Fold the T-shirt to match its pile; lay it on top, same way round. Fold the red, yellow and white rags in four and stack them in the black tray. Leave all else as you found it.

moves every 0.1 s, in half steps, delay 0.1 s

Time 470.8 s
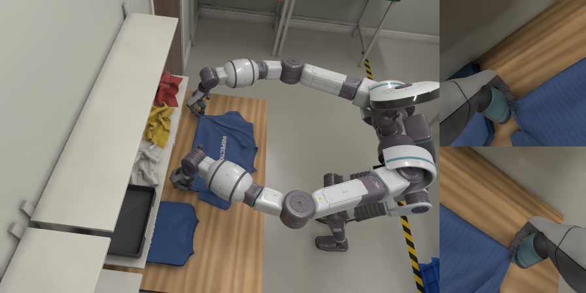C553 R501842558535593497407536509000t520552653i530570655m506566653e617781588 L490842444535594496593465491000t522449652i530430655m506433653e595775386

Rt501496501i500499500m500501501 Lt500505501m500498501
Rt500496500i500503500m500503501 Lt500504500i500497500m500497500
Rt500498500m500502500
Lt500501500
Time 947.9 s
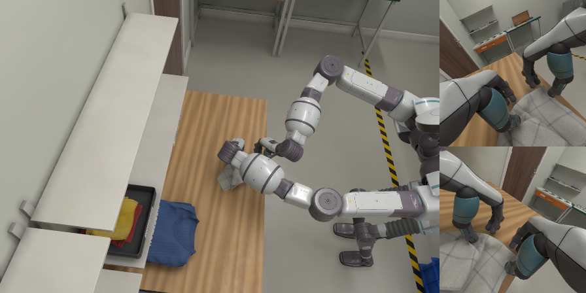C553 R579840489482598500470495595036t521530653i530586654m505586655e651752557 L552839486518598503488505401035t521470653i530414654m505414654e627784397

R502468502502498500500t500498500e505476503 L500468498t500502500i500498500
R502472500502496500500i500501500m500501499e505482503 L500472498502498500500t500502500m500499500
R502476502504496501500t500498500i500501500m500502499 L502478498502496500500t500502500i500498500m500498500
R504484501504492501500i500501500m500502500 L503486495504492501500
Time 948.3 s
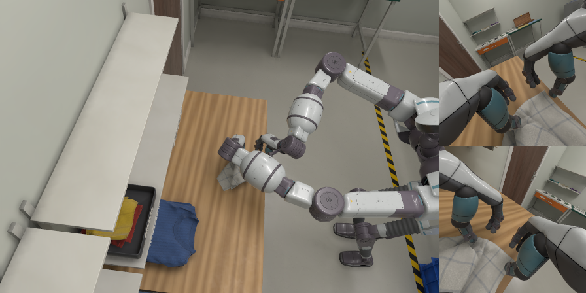C553 R579833489481598501468493595040t521528653i530588654m505588654e652747557 L553833486518598505490507401040t521472653i530412654m505412654e627780394

R504490499504488501500t500498500i500502500 L505490489504490501500t500502500i500498500
R506488499506484501500 L508488483506486501500
R510488500508480502500t500498500i500502500m500502500 L513488478508482502500t500502500m500498500
R513488499508476502500 L516488473508480502500i500499500
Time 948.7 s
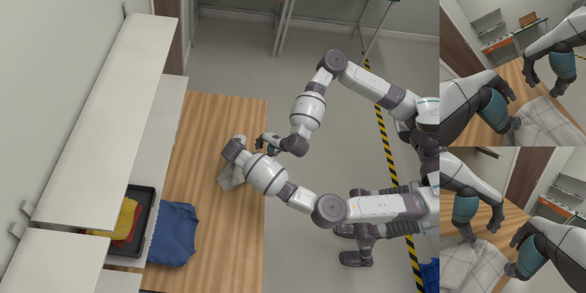C553 R580830490480598503459489591043t521526653i530590654m505590654e654745560 L554830484516598509499510400043t521474653i530410655m505410654e628782381

R511488498508474502500t500498500i500502500e515478516 L517488471508478502500t500502500i500499500
R513490499508472502500i500501500e516480518 L519490471509476504500i500499500
R515492499508470502500i500501500m500501500e519482523 L521494470509474504500t500502500i500498500m500499500
R513492499507470504500t501499500i500501500e521486527 L522492468509472504500
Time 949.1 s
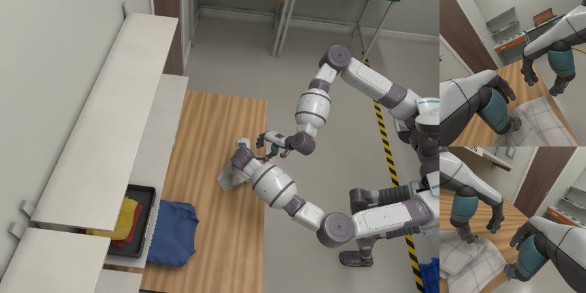C553 R583828489478597505442483580047t521524653i530592654m505591654e657741564 L558828478511598517516515402046t521475653i530409655m505409654e632783362

R512494501507470504500t501498500m500502500e521484525 L523494468509472504500t500502500m500498500
R515494499509468504500i500501500 L525496471509472506500i500499500
R515496499509470504500t500498500i500502500 L525498473509474506500i500499500e531488427
R512498501507472504500m501501500 L524498477509474504500t501501500i500499500e531482433
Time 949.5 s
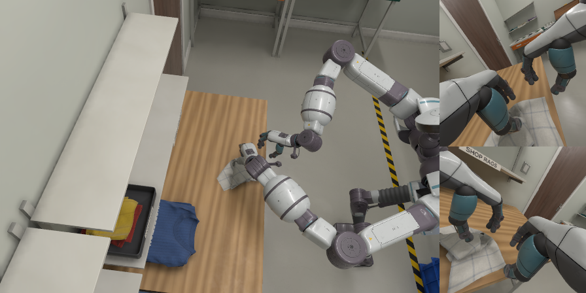C553 R586827489474596506425476562050t522523653i530593655m505593654e662738569 L562827472502597524535522409050t521477653i530407655m505407654e639781345

R510500500505472503500t500498500m501502500 L525500479509476504500t501502500i500499500m501499500
R510500502505474505500i500501500m500501500 L524502483507476506500i500499500
R510504500507476506500i500501500m500501500 L524504485506478508500i500499500m500498500
R508504500507478506500e516498520 L526506485506478508500m500499500
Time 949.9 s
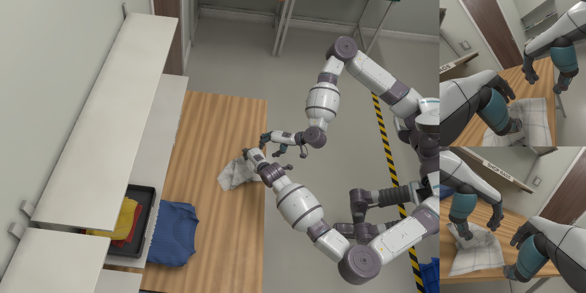C553 R588826489470595505416471545053t521521653i530595655m506595654e666737574 L567826468493595529550529419053t522479653i530406655m506406654e645777334

R508508500505478507500t500499500i500501500m500501500e518502522 L526510485506478508500t500501500i500499500m500499500
R508510500505478507500m500501500e518524531 L527510488506478508500
R510512502504478509500t500498500i500501500m500502500e520544539 L529512488505478507500i500499500m500499500
R509516504504478509500i500501500m500501500e522540540 L529516488504478509500i500499500
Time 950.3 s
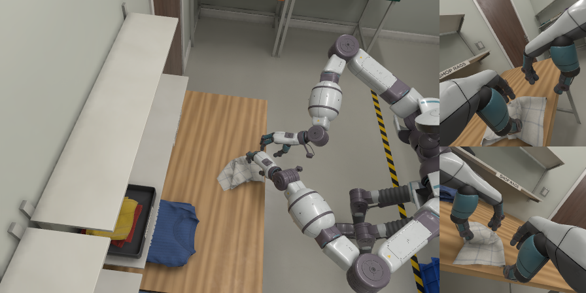C553 R589828489464593504411465529055t521520653i530595655m506596655e669742580 L573828465483593532561536429054t522479653i530405655m506405654e650779327

R507518504504476511500i500502500m500501500e523526534 L527518490506476512500t500501500i500499500m500499500
R508520500504476511500 L529520490506476512500i500499500
R508522500504478511500t500499500m500501500 L531522489504476511500t500502500i500499500m500499500
R508522502504478511500m500501500 L531522491504476511500
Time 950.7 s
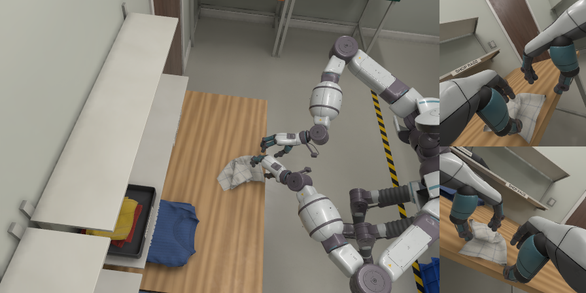C553 R591831489458591501410458514057t521519653i530597655m506597655e672746585 L578831463472591531569542441056t521480653i530404655m506404655e654789324

R507524504503478513500t500498500i500501500m500502500e525542534 L532526493503476513500i500499500m500499500e512538501
R507528504501478513500m500501500e529550537 L534528493503476513500e521562499
R507528504501478513500i500501500m500501500e531554536 L534528495503476513500i500499500m500499500e521576507
R508528502502480511500i500501500e528546531 L530532494504478511500e518566510
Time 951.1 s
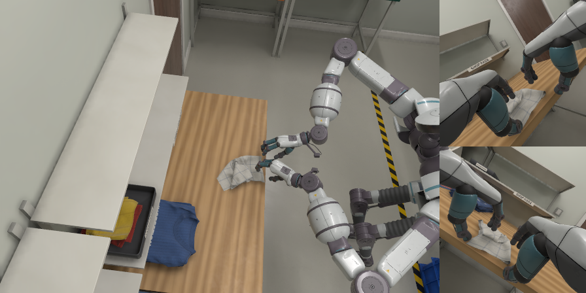C553 R592836490450586496414450498060t521518653i530598654m506598655e677754592 L585835461459587528574550455058t521481653i530403655m506403655e659801322

R506524501502482511500 L526524495502482511500e511548513
R504520501500486508500 L521520499500486508500e508538512
R502514502501490506500 L515516499501490506500e504528511
R500508502 L506510499499494504500e501514506
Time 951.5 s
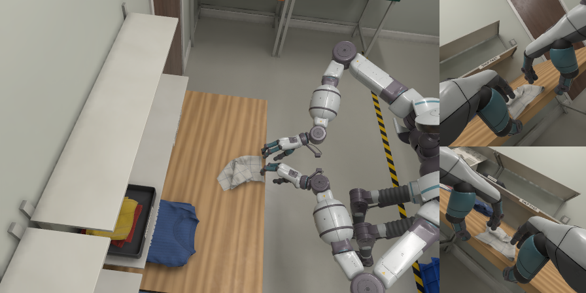C553 R593841490444583490419444486061t521517653i530599654m506599655e682761597 L590840460449583524576556466059t521481653i530403655m506402655e662813324

hold
hold
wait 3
Rt500499500i500501500m500501500 L500502502t500502500i500498500m500499500
R498502502500498500500t500498500 L497504505500502500500
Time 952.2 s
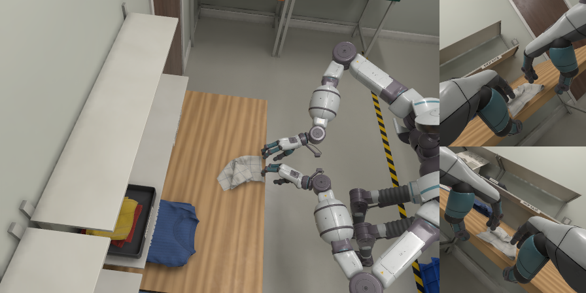C553 R593842490444582489420443484061t521517653i530599654m506599655e682762598 L591842460447582522575557468059t521481653i530403655m506402655e662815325

R493504503500496500500t500497500i500503500m500503500 L492506508t500503500i500497500m500497500
R491506504t500499500i500501500m500501500 L490508510500502500500t500501500i500499500m500499500
R490508506500496500500t500497500i500504500m500504500 L489512512500504500500t500504500i500497500m500496500
R492508506t500499500i500501500m500501500e510518508 L489512512500504500500t500501500i500499500m500499500
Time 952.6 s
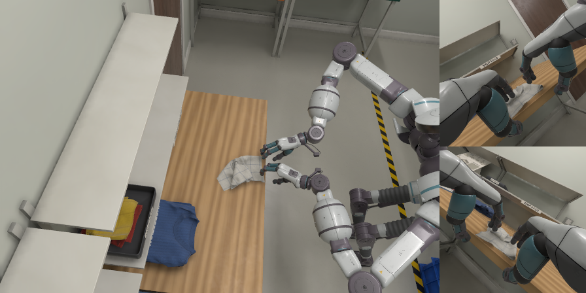C553 R592843490444582488420442483065t521515653i530601654m506601655e683763598 L590843461447582523575557467063t521484653i530400655m506400655e661815327

R490510506500496500500t500495500i500504500m500504500 L488512510500504500500t500504500i500496500m500496500
R491512504t500499500i500501500m500501500 L488512510500504500500t500501500i500499500m500499500
R491510502t500496500i500504500m500504500 L488512508t500504500i500496500m500496500
R492510500498498500500t500499500i500501500m500501500 L490512506t500501500i500499500m500499500
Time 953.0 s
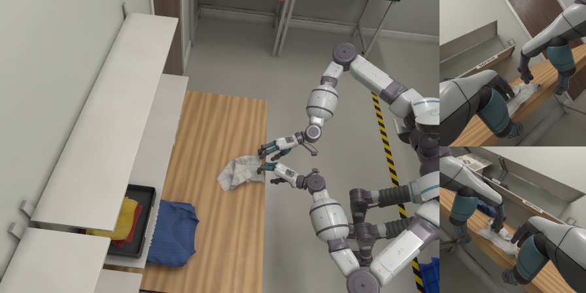C553 R590845491444582487420443480071t521512653i530604654m506604655e684766599 L587846464448582524574557465069t521487653i530397655m506397654e661816328

R491510502t501496500i500504500m500504500 L491512504t500504500i500496500m500496500
R491512502 L491510502t500504500i500496500m500496500
R492512500 L491510502
R492514500 L492512500
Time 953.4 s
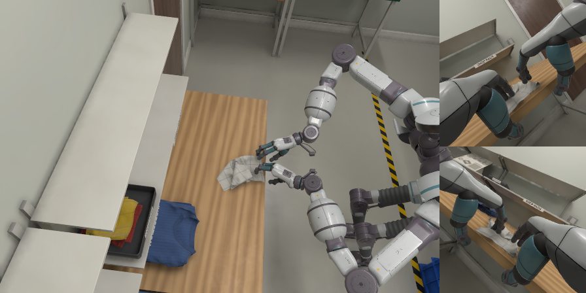C553 R588847492445582486420443480078t521509653i530607655m506607655e684767599 L585848465448582524574557465076t521490653i530393655m506393654e660818329

R491514502 L492512500
R493514503e493502494 L492510500e498498500
R496512501 L496510501
R498512500 L498510500
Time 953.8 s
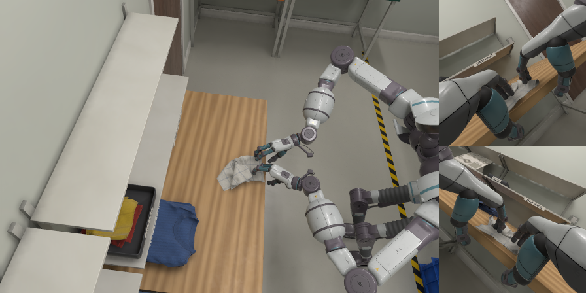C553 R586850492444582486421443480079t522508653i530608655m506608654e682769598 L583851465448582524574557465080t521492653i530392655m506392654e660818330

R500510500 L500508500
R500508500 L500506500
L500504500
R500504500 L500504500
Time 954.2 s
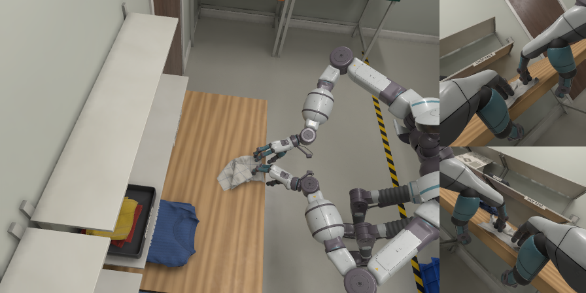C553 R586853492444582486421443480079t522508653i530608655m506608654e682770598 L583853465448582524574557465080t521492653i530392655m506392654e661819330

hold
hold
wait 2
R500502500 L500502500
R500504500 L500504500
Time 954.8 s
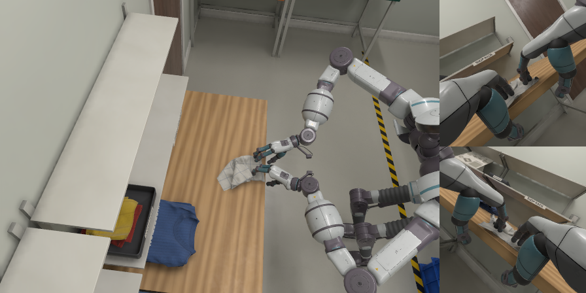C553 R586853492444582486421443480079t522508653i530608655m506608654e682771598 L583853465448582524574557465080t521492653i530392655m506392654e661819330

hold
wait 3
R500502500 L500502500
R500504500 L500504500
hold
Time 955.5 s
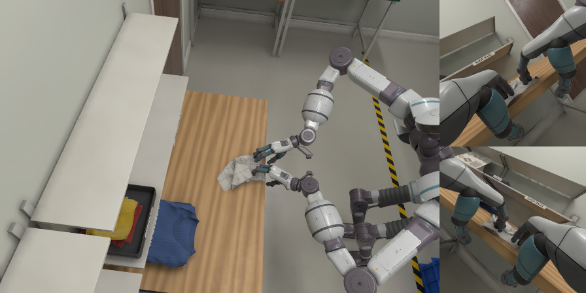C553 R586853492444582486421443480079t522508653i530608655m506608654e682771597 L583854465448582524574557465080t521492653i530392655m506392654e661820330

hold
L498502500500502500500i499500500
Lm500501500
hold
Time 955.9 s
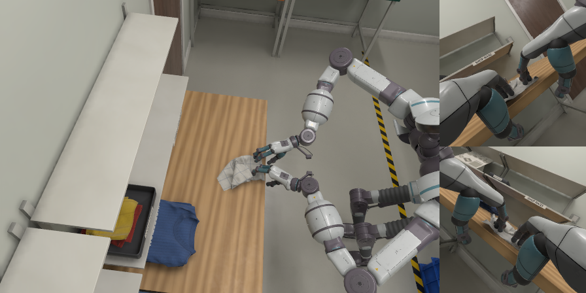C553 R586854492444582486421443480079t522508653i530608655m506608654e682771597 L583854465448582525574557464080t521492653i530392655m506391654e661820330

hold
R498504500 L500502500
L500504500
R500504500
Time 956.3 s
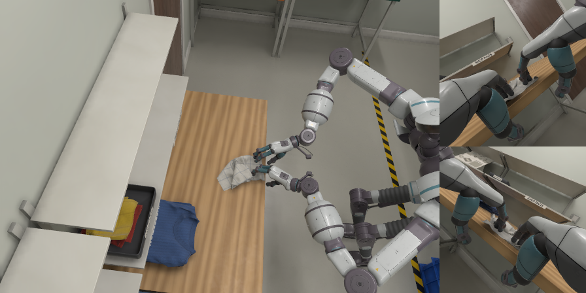C553 R586854492444582486421443480079t522508653i530608655m506608654e682771597 L583854465448582525573558464080t521492653i529391655m506391654e661820330

L500504500i501501500
hold
Ri499500500 Lm500502500
hold
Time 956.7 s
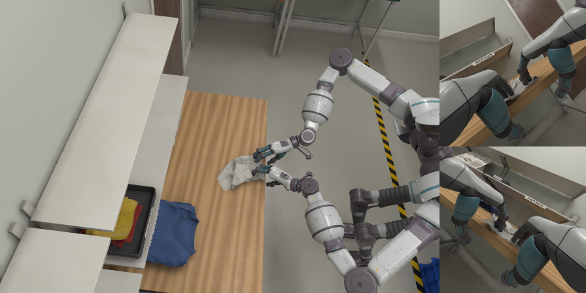C553 R586854492444582486421442480080t522508653i530609654m506609654e682772597 L583854465448582525573558464081t521492653i530391654m506391654e661820330

hold
Ri500499500 Lm500503500
R498504502 L500506500i500502500
Rm500499500
R500504500 Li499502500
L498506502
Lm500504500
hold
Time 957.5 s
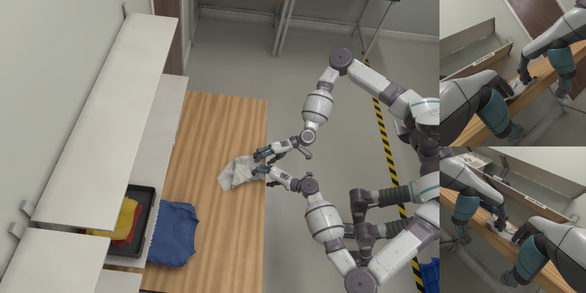C553 R586854492444582486421442480081t522508653i530609654m506609654e682772597 L583854465448581525573558464081t521492653i529392655m506391654e661820330

Rm500498500 Li500502501
hold
R498506500i500498501 Lm501504501
R498508500
hold
Ri500497500 Lm500504500
Rm501497500 Li500502500
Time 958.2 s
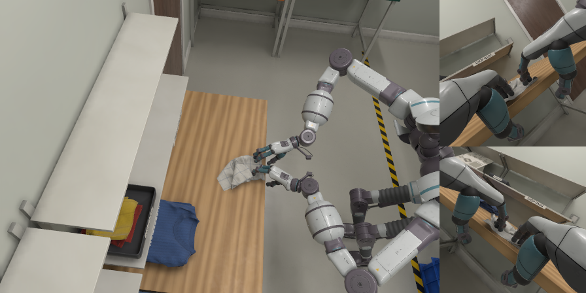C553 R586854492444581485421442480081t522508653i530609655m506609654e682773597 L583854465447581525573558464080t521492653i530392655m506391655e662820330

Rt500502500i500499500m501498500 Lt500499500i500499499
R500506500i500498500m500497500 L500506500t500498500i500502499m500501499
R500504500t500504500i500499500m500499500 Lt501497501i500499500
R504502499t500509500i500494500m500497500 L504502501t501490500i500504500m500504499
R509502498t499503500i500497500m500499500 L510500502t500497500m500501500
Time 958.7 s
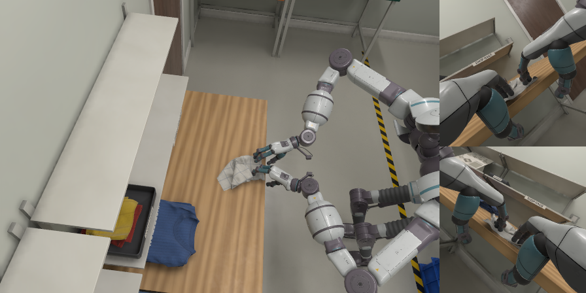C553 R586854492444581486421442480078t522511653i530609655m506609654e682773598 L583854465448581525573558464079t521490653i530391654m506390654e662820330

R513500497t499502500i500495500m500499500e500492500 L514500501t500497500i500505500m500500501
R517500496i500495500e500492500 L518500500i500506500
R522500495t500502500e503496503 L523498499t500498500
R521500497t500503500i500495500e507500506 L523498499t500497500
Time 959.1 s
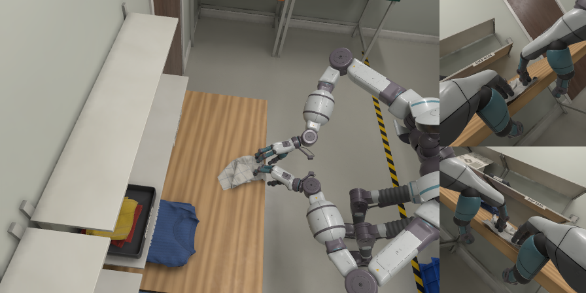C553 R589854491444582486421442480073t521514653i530607655m506608654e683772598 L587854465448582525573558464073t522486653i530394654m506390655e662821329

R521498497t500504500i500495500e505500503 L523498499t500497500i500506501
R521498497t500504500i500495500e505500503 L523500499t500497500i500505500
R517498496i500495500m500501500e503498503 L518500500t500497500i500505500
R515498495t500503500i500495500 L516500502
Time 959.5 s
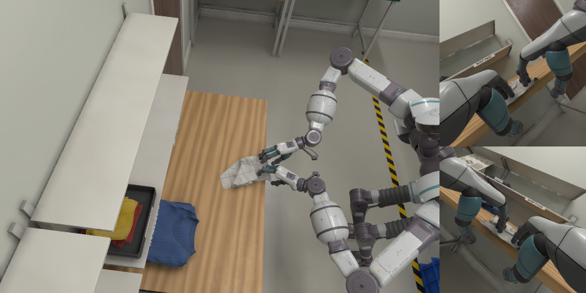C553 R594853490444582486421442480067t521518653i530603655m506608654e684772599 L591853465448582525573558464068t522482653i529398655m506390655e664821328

R511498496i500495500 L512500501t500497500i500505500
Rt500503500i500495500 L506498499i500505500
R500498498i500492500 L502498500t499497500i500508500
R496498499t500502500i500495500 L498498502i500505500e493492503
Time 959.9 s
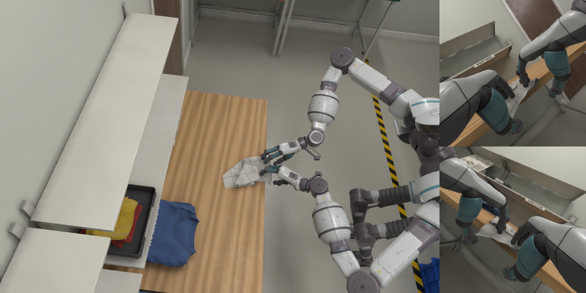C553 R596853490444582486421442480062t522521653i529599655m506609654e685772599 L594852465448582525574558464063t522479653i529402655m506390655e664821328

R496498499t500502500i500495500 L495498503t500497500i500505500
R496500499t500502500i500495500 L495498503t500497500i500506500
R494498499t500506500i500495500 L495498503
R494498499t500502500i500494500 L496498501t500497500i501506500
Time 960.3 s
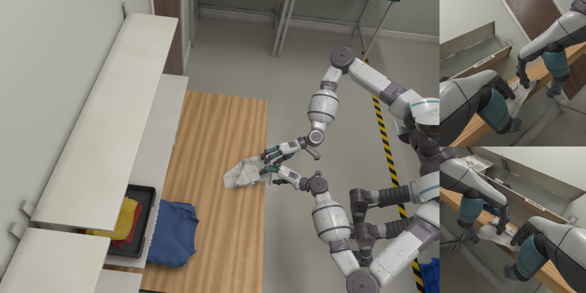C553 R595852489444582486421442480058t522523653i529595655m506609654e684771599 L593852465448582525574557464058t521477653i529406655m506390655e663820328

R496498499t500505500i500494500 L496498501t500494500i501506500
R496498499t500502500i500494500 L495498503t500497500i500506500
R496500499t500505500i500494500 L495500503t500495500i500507500
R494500499t500507500i500493500 L496500501i500507500
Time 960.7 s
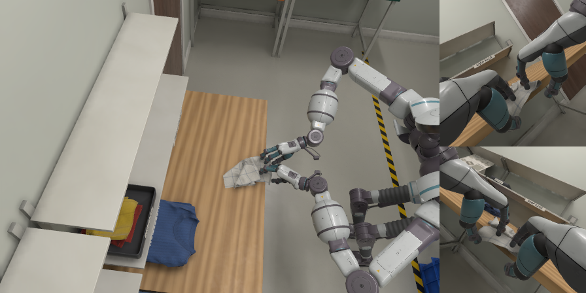C553 R594851489444582486421442480051t522528653i529589655m506609654e684771599 L592851466448582525574558464051t522472653i530412655m506390655e662820329

R494500499t499508500i500493499 L496500501t500494500i500508500
R496500499t499502500i500493499 L496500501t500497500i500508499
R496500499t500501500i500493499 L495500503t500497500i500503499
R496500499t500501500i500499500 L495500503t500497500
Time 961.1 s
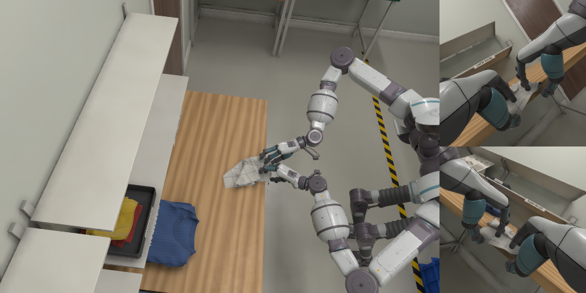C553 R594851489444582486421442480042t521535653i529585655m506609654e684771599 L591850466448582525573558464043t522467653i530416656m506390655e662820329

R496500499t500504500 L496500501
R496498499t500502500 L496498501t500497500
R494498499t500505500 L496498501t500494500
R494496499t500502500e493488494 L496498501t499496500
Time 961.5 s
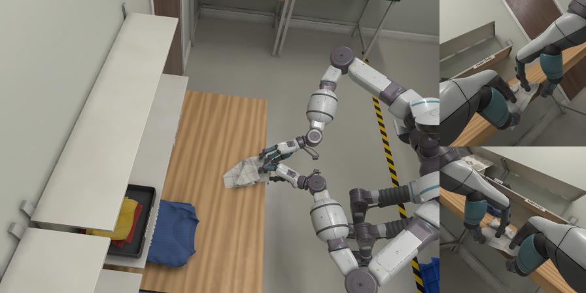C553 R593850489444582486421443480039t521537653i529584655m506609654e683770599 L591850466448582525574557464040t522464653i530418655m506390655e661820330

R498496500t500505500e497490497 L498496502t499497500
R500494498t500502500 L500492502t500496500
R500494498t500502500 L502492502
R500492500t500502500 L502492502t500496500
